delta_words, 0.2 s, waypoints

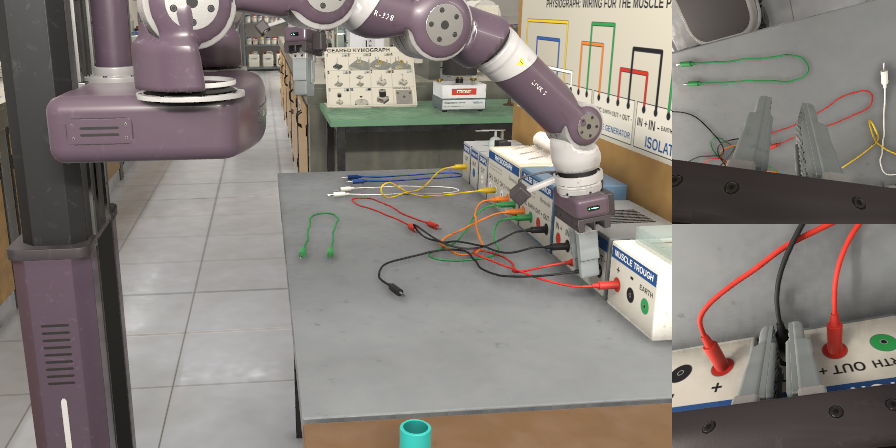R 380 389 1108, 17 99 2, -10 0 100, 11. L -68 169 1607, 1 98 -19, 33 17 93, 24. Base. Camera 1217, 0 28 96, 100 1 0

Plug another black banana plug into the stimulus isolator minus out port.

R right 0 open 15 L right 0 tipaway 0 B500500500
